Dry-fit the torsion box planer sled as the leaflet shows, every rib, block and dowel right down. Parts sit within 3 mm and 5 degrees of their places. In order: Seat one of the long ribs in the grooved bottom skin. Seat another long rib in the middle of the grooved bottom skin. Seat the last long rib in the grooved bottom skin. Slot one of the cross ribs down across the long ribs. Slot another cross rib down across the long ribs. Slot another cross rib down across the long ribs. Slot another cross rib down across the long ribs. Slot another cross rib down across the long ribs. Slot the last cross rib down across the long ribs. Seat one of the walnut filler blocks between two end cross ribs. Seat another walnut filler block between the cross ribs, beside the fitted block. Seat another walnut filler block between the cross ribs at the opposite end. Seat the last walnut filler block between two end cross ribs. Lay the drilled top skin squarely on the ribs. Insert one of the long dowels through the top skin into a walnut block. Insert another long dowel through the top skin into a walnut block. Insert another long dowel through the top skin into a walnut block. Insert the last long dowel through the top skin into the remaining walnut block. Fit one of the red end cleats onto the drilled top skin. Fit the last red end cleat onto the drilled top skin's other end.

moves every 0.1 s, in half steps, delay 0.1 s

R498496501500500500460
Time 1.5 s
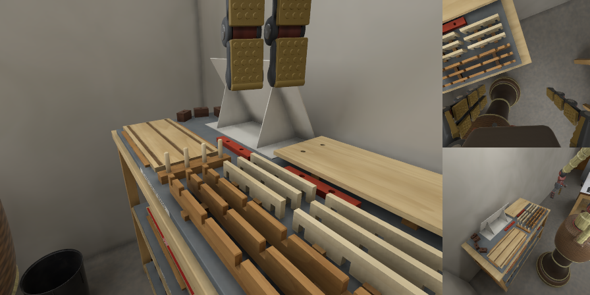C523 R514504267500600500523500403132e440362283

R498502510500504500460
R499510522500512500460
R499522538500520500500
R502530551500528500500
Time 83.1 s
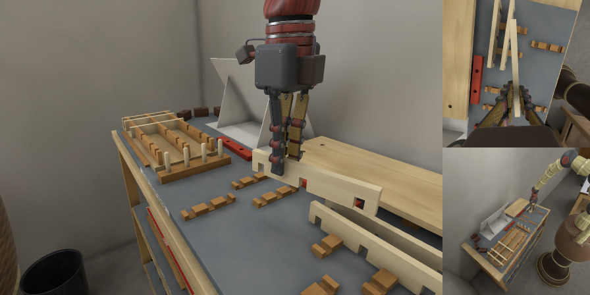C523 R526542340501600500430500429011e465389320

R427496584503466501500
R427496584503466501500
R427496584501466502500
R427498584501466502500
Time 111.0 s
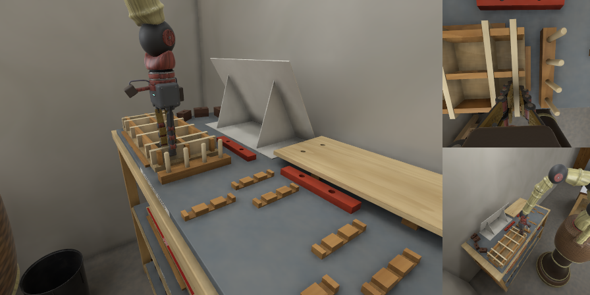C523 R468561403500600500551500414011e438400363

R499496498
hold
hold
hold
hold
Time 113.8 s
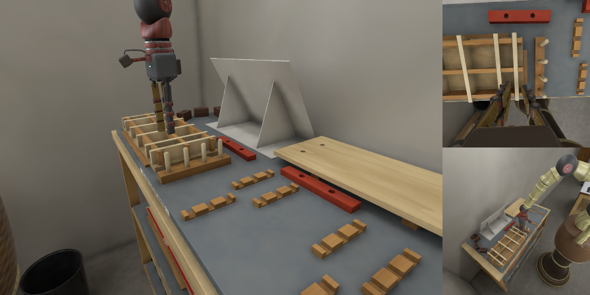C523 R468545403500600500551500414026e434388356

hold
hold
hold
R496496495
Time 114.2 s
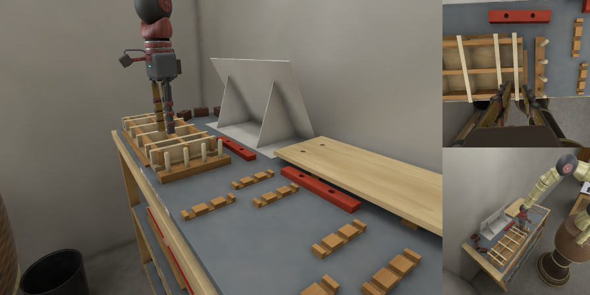C523 R468544403500600500551500414026e434388356

hold
R498496496
hold
hold
B501502503
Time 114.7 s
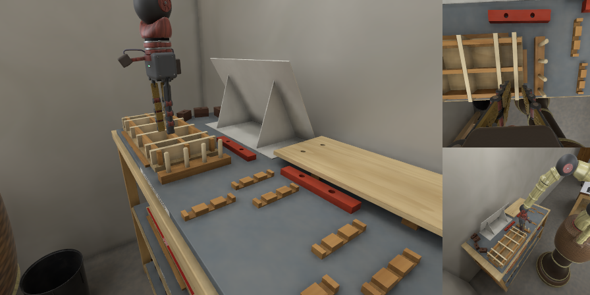C523 R468544403500600500551500414026e434387356

B504510511
B509521522
R498500505499500498500 B513531533
B517541544
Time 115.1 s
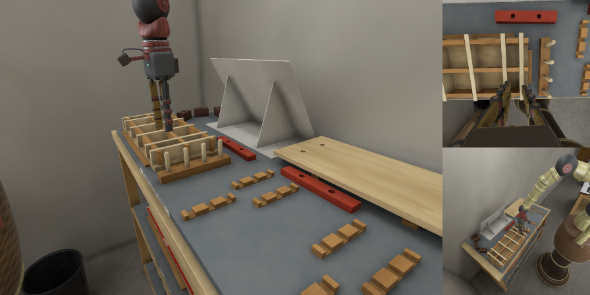C523 R465544409500600501554501416026e432388363

B520550553
B522557561
B524561565
B524563567
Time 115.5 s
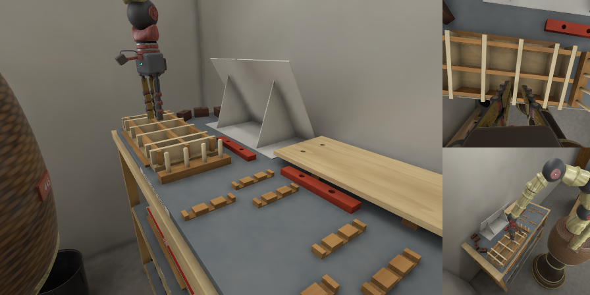C523 R449545443500600500565500424026e423388391

B524563568
B523561566
R499494494 B522557561
B520550553
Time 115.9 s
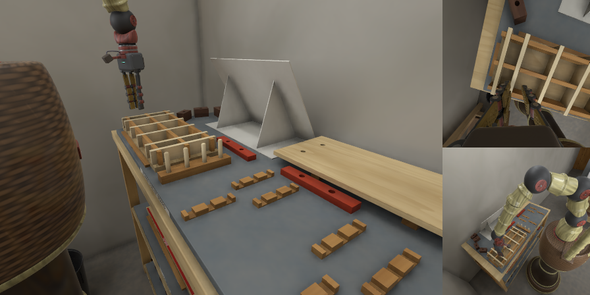C523 R420545481500600500579499439026e406387424

B517542545
B513533535
B509522523
B505510511
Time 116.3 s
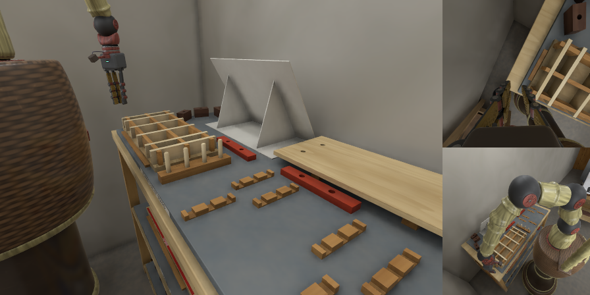C523 R397544504501600500586499450026e390387445

hold
hold
hold
hold
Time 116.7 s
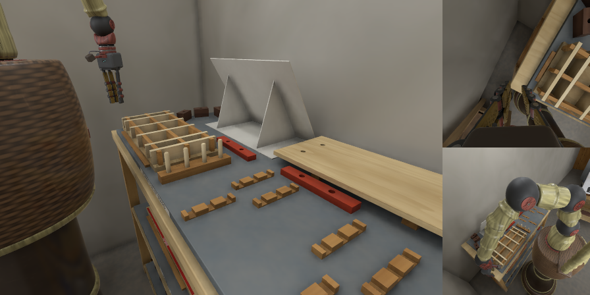C523 R394544506500600500587500451026e388387448

R517500508500506500529
R540496511500512500500
R568494516500518500500
R585496520500524500500
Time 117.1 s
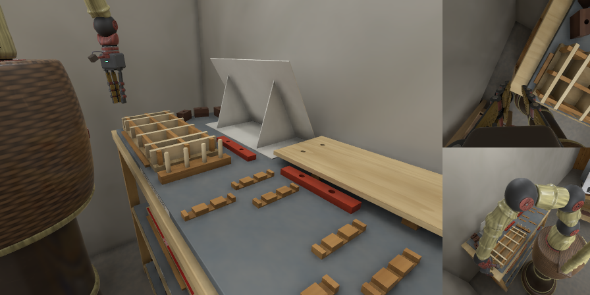C523 R397544508500600500585500448026e390388449

R595498524500526500500
R599496527502528499500
R600496529502528499500
R599496527499528498500
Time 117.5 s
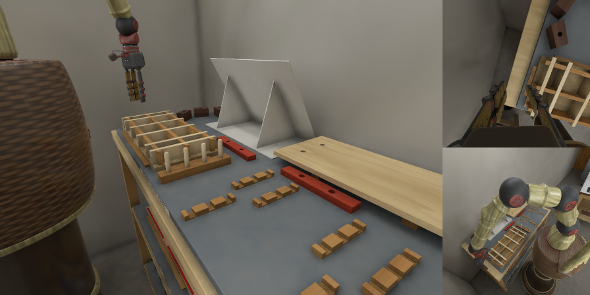C523 R417544513500600500574500433053e401391451

R599496527499528498500
R599496527501528497500
R599498527501528497500
R599496527502528499500
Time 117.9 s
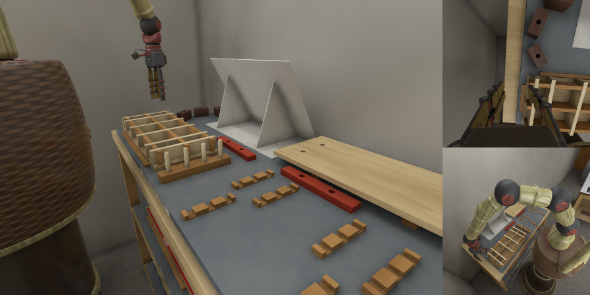C523 R438544519500600499559500419055e412397454

R599496527502528499500
R599496527501528497500
R599496527501528497500
R597500528502528499500
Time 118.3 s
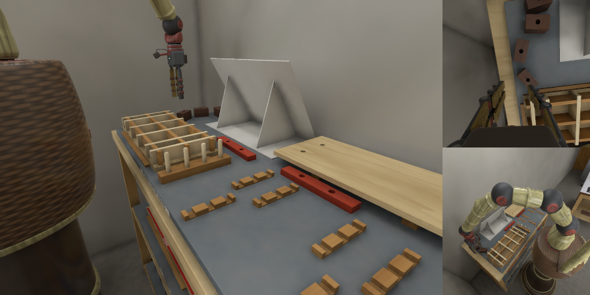C523 R459544526500600499541499409055e423405456

R584514523502524499500
R566530517501520497500
R536536508
R512532502502504499500
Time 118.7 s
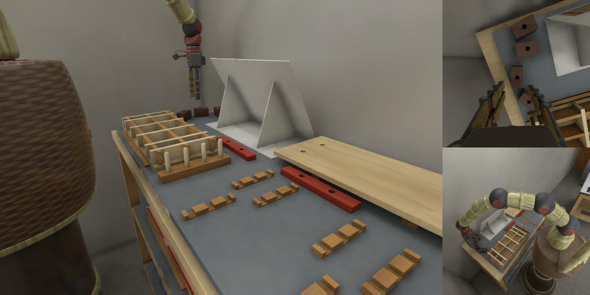C523 R477548531499600499524499403055e432416458

R498516496
R498502496
hold
hold
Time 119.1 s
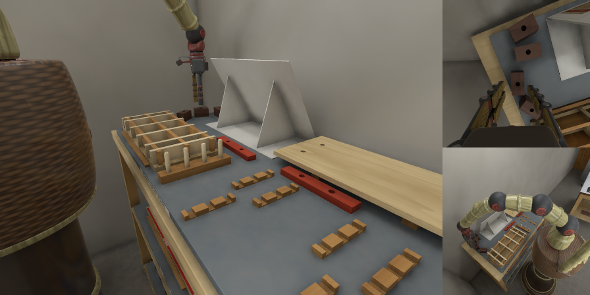C523 R478553532500600500522500402055e434420459

hold
hold
R499496498
R497496499
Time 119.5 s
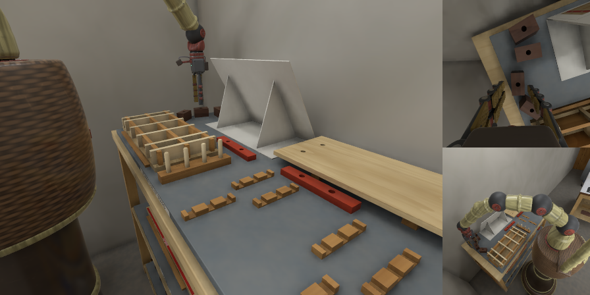C523 R479553532500600500522500403055e434420459

hold
hold
hold
R501514493
R503530488
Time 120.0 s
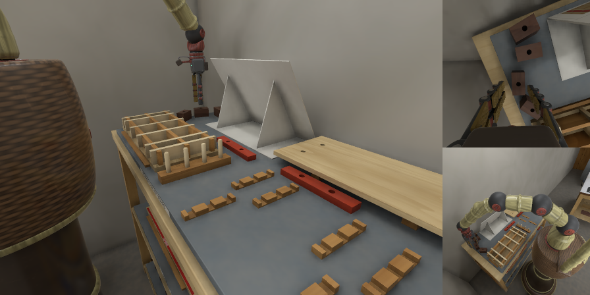C523 R478553532500600500522500403055e434420460

R502538488
R502530495
R499516498
hold
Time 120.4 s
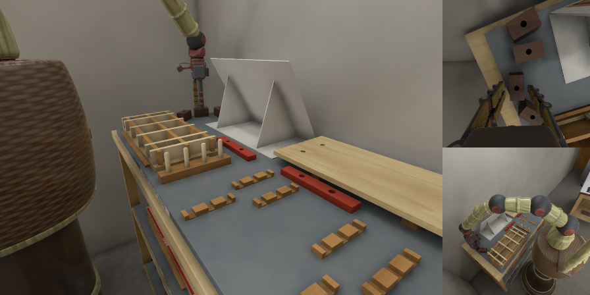C523 R479560531500600500522500403055e435425460

hold
R499494494500500500460
R500496496500500500460
R501498497500500500460
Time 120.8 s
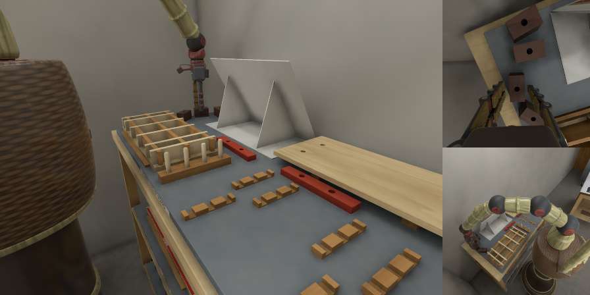C523 R479561531500600500522500403055e435426461

R499498498
R498496496502500499460
R498494496502500499460
R498494496500500500463
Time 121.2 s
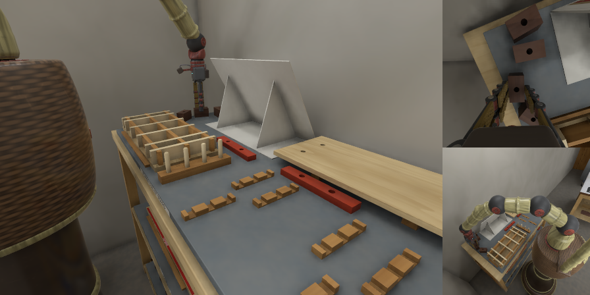C523 R479561531500600500522500403037e435426461

hold
hold
hold
R500496496
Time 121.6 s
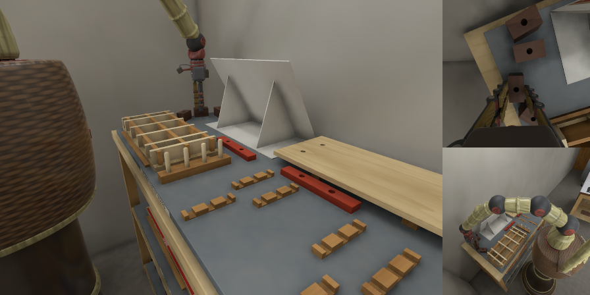C523 R479561531500600500522500403036e435426461

hold
hold
hold
R499478498
R498458496
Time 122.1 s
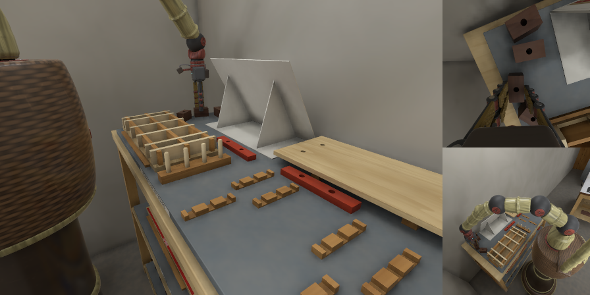C523 R479561531500600500522500403036e435426460

R495434493
R487422484502498499500
R466422467502492499500
R445436448504488498500
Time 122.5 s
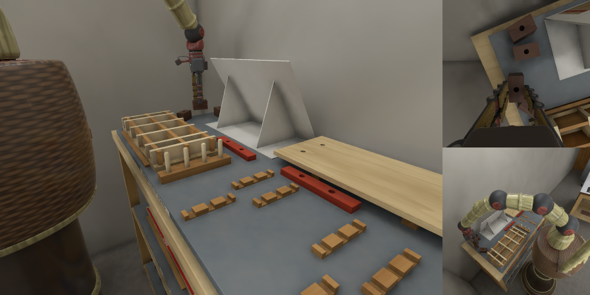C523 R478550530501600501523501403036e433416458

R430462434504486498500
R425482426504484500500
R421494423504484500500
R422496425504484500500
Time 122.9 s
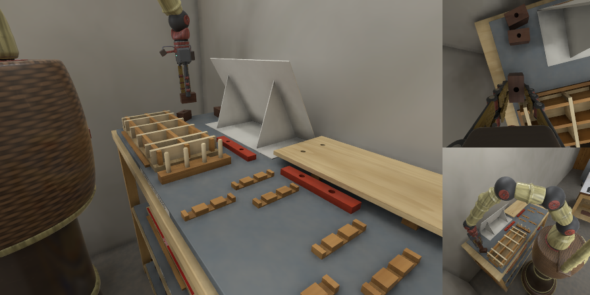C523 R464541518502600505533504406036e425398449

R422496425504482500500
R422496425504482500500
R425496428506484499500
R435498434504486500500
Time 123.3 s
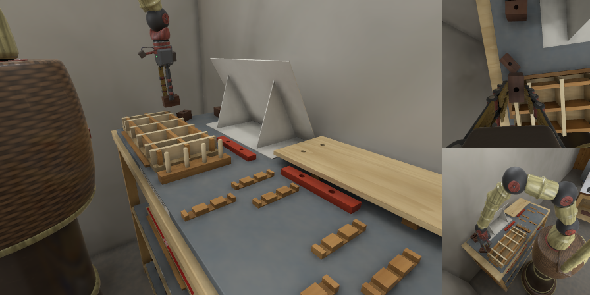C523 R447541503502600509544507411036e417388441

R456508454503490501500
R476518475
R492516491
hold
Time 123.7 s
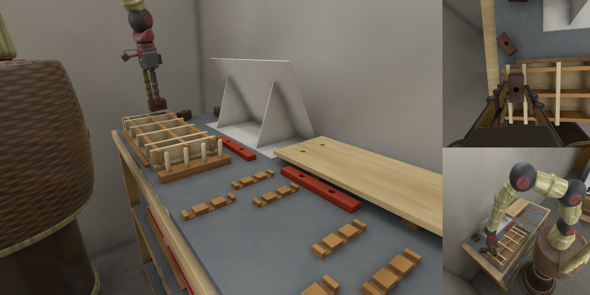C523 R437544493501599512551510414036e413385437

hold
hold
hold
hold
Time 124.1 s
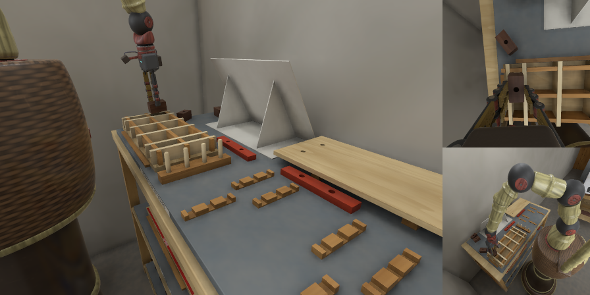C523 R437545493501599512550510414036e413385437

R500504500500498500500
R498510501502496499500
R497512499
R498506496
